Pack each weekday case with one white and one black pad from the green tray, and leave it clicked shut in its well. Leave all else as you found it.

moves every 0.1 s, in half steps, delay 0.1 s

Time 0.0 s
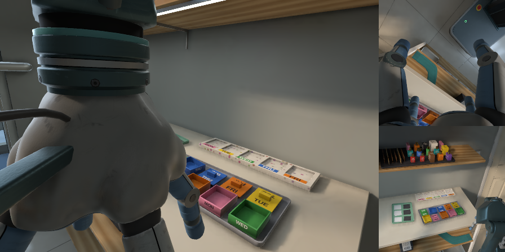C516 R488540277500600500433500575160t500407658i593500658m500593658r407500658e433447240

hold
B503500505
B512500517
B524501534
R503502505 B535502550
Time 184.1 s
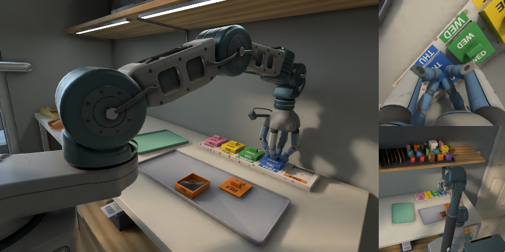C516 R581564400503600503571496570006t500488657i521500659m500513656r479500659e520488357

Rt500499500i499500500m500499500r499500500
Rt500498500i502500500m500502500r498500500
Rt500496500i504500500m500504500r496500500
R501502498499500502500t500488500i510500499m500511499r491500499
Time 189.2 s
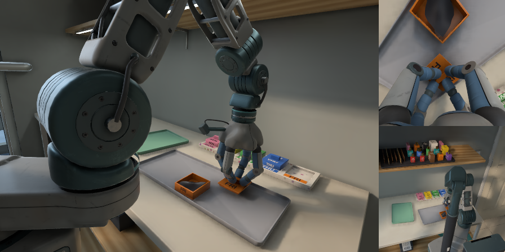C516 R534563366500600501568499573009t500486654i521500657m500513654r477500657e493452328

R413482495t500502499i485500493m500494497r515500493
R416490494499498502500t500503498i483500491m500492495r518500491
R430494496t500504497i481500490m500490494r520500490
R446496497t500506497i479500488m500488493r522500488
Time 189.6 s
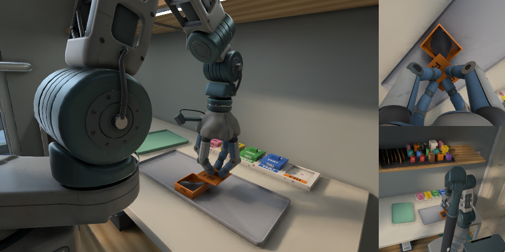C516 R519560365500600500567500574008t500486654i521500657m500513653r477500657e482448323

R469498498
Rt500501500i486500493m500494498r516500493
Rm500495497r515500493
Ri485500493
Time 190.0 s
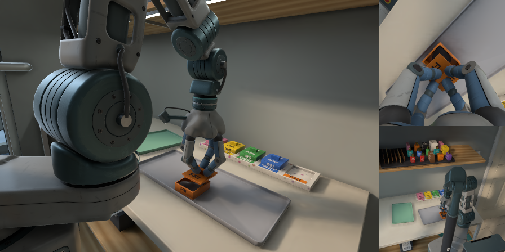C516 R513560364500600500567500574008t500486654i521500657m500513654r477500657e480447321

R498502499
R485510499500498500500m500494497
R473518500
R477524499
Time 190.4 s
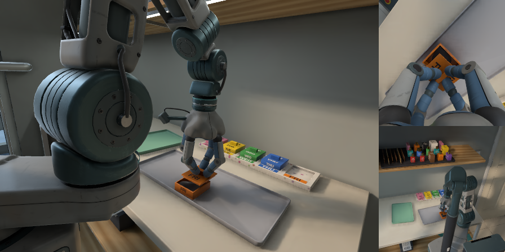C516 R511561364500600500566500575009t500486654i521500657m500513653r477500657e479447322

R490528499
R498526499
R498524499
R500528500t500503498i485500492m500493496r516500492
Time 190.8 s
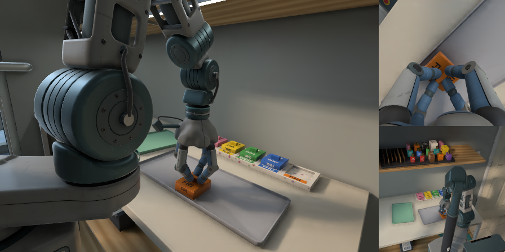C516 R509566364500600500566500575008t500486654i521500657m500513654r477500657e481448325

R500534500t500504498i483500491m500491495r519500491
R500534500t500505497i480500490m500489493r521500490
Rt500506497m500488493r522500490
hold
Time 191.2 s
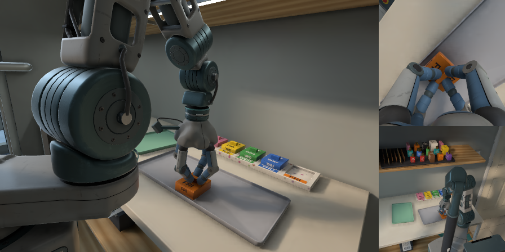C516 R509566364501600500566499575007t500487653i520500655m500513653r477500655e481448325

hold
R501502498
R506468500500500500500
R529436507e487494462
R555420512503502497500t500501499i486500493m500494497r515500493e497496470
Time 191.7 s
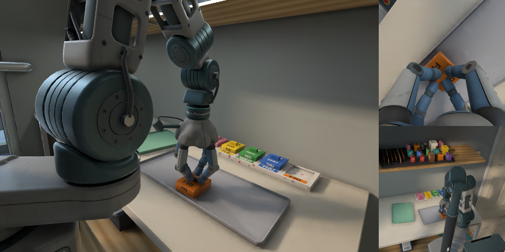C516 R512560365501600500566499575007t500486653i520500656m500513653r477500656e479448321

R584442519503504497500t500503498i484500492m500492496r517500492e521502499
R603466525503502497500t500504498i481500491m500490495r519500491
R613486528503502497500t500506497i479500489m500488493r522500489
R615496527503502497500
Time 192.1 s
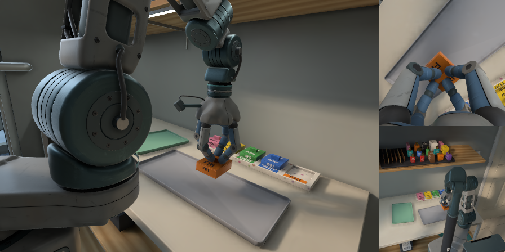C516 R529551369502600502567497574008t500486653i520500656m500513653r477500656e486449324

R613502526504502495500
R613502528506502496500
R613502528506504496500
R613502528504502495500
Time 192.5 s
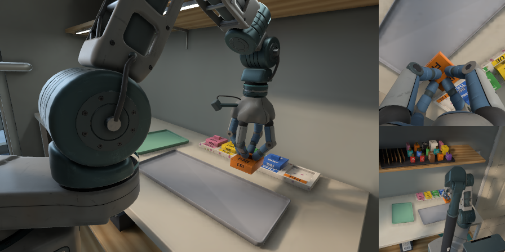C516 R556552376504600505569493572007t500486653i520500656m500513653r477500656e501457332

R613502528504502493500
R615502529504502493500
R613500528504502495500
R606500528504502495500
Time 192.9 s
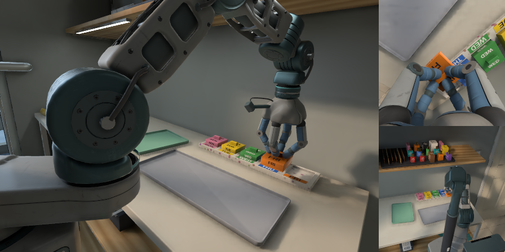C516 R580552381507600507570490571007t500486653i520500656m500513653r477500656e516470340

R589502525504502495500
R568502518504502495500
R539500510
hold
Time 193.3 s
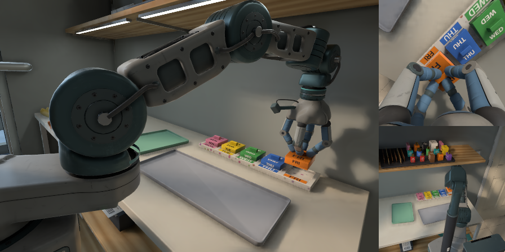C516 R594553385509599509570488570007t500486653i520500656m500513653r477500656e525486345

Rt500503499i482500491m500492495r519500491
Rt500501500i485500493m500495497r516500493
hold
hold
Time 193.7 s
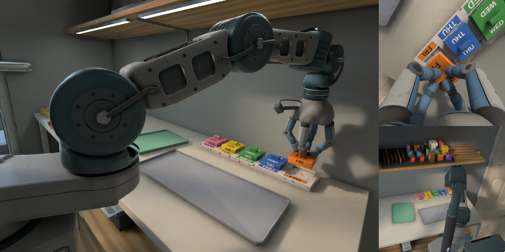C516 R595552385510599509570487570009t500486654i521500656m500513653r477500657e525486345

R498518499500502500500
R499536497499504502500
R499544497
R500542500499502502500
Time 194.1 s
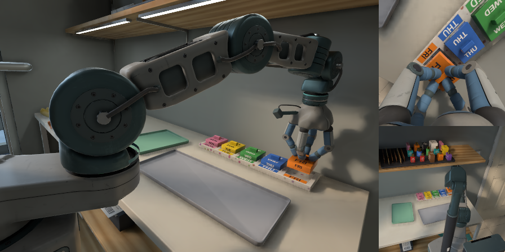C516 R594560385509599509572488568009t500486654i521500656m500513653r477500657e525487345

R500536500
R500528500
R499516497t500502499i484500492m500493497r517500492
R497514497t500503498i481500490m500490495r519500491
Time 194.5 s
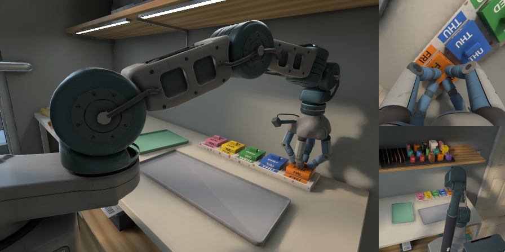C516 R595563385509599509572487568009t500486654i521500656m500514654r477500656e526489346

Rt500504498i479500489m500487493r521500490
Rt500504498i478500488m500486492r522500489
hold
R498510499
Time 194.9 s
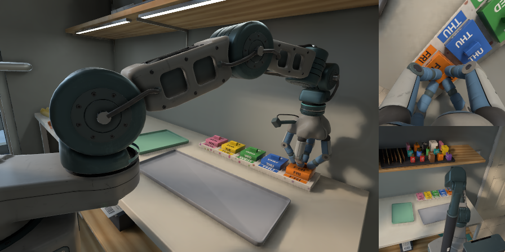C516 R595563385509599509572487568008t500487653i521500656m500514654r477500656e526489346

R501508503
R503508505
R504504506m500488493
Rt500502499i481500490m500491495r519500491
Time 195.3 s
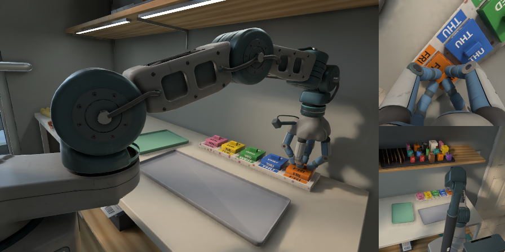C516 R595564386508599508572488568007t500487653i521500656m500513653r477500656e527492347

R500502500501500498500t500501500i484500492m500493496r517500492
Rt500502499i481500491m500491495r519500491
Rt500501500i483500492m500493496r517500492
Rt500501499
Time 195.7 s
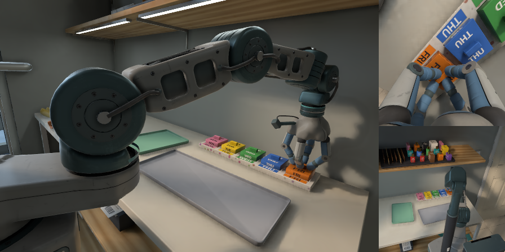C516 R595564386509599508572488568008t500486654i521500656m500513654r477500656e526491346

Rt500503499i481500491m500491495r519500491
Ri485500493m500492496r516500493
Rt500501500i495500498m500497499r505500498
Rt500498500i501500500m500501500r499500500
Rt500496500i503500500m500503500r497500500
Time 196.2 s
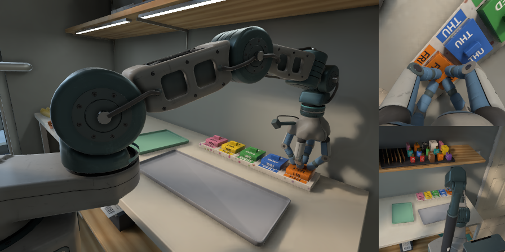C516 R595564386509599508572488568010t500486654i521500657m500514654r476500657e526491346

Rt500494500i505500500m500505500r495500500
Rt500480502i518500500m500522502r482500500
Rt500470503i533500499m500532502r467500499
Rt500475503i533500499m500527503r466500499
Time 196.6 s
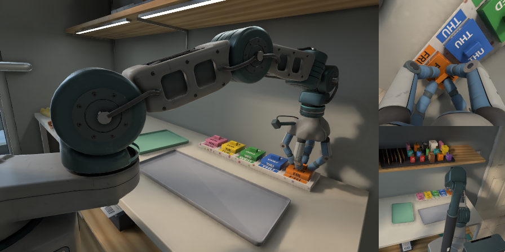C516 R595564386509599509572487568045t500469655i538500657m500533656r460500657e526491346

Rt500477502i515500500m500516501r487500500
Rt500482502i501500501m500507501r502500501
R500498500500500500500t500490500i495500501r507500501
R496472499t500501500m500502500
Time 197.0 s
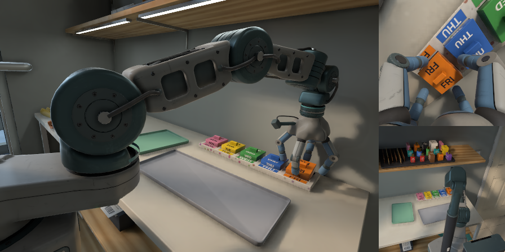C516 R595564386509599508572488568084t500446658i553500657m500548658r447500657e526491346

R489448501t500505500
R466440502497500501500t500505500r501500500
R443448500496500505500
R424464501494500506500
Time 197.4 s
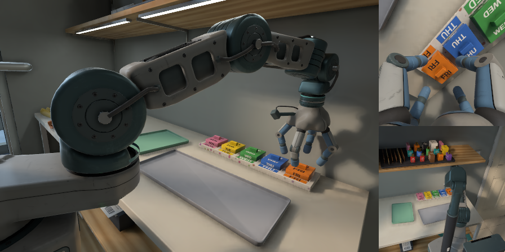C516 R588553386508599507572490568081t500450657i550500657m500550657r450500657e521480345

R416478500493500508500e455440490
R413486501493500508500
R420488499493500508500
R430492501494500506500
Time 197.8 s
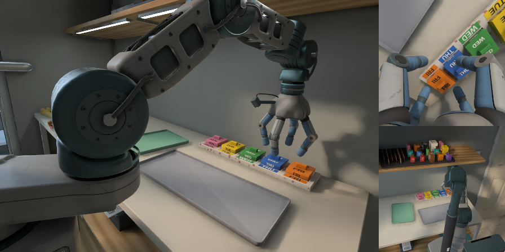C516 R571550386503600503573496569081t500450657i550500657m500550657r450500657e512468343

R444494503494500506500
R468496500
hold
hold
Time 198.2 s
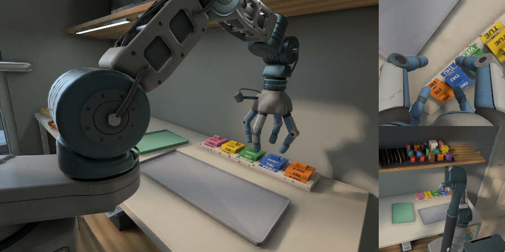C516 R563549386501600500573500569081t500450657i550500657m500550657r450500657e508465343

hold
hold
hold
hold
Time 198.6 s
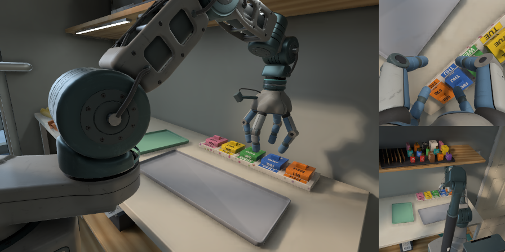C516 R563549386500600500573500569081t500450657i550500657m500550657r450500657e508465343

hold
hold
hold
hold
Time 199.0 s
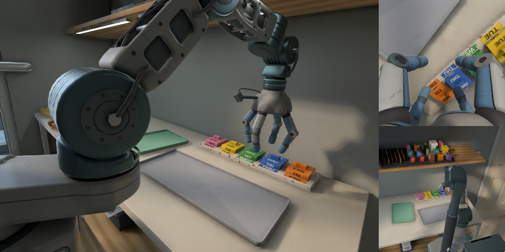C516 R563549386500600500573500569081t500450657i550500657m500550657r450500657e508465343

hold
hold
hold
hold
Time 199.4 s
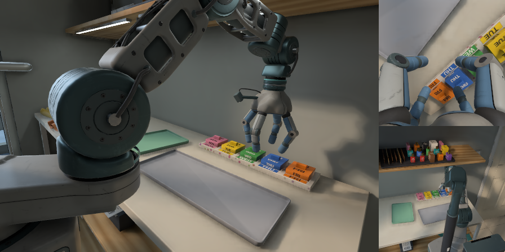C516 R563549386500600500573500569081t500450657i550500657m500550657r450500657e508465343

done
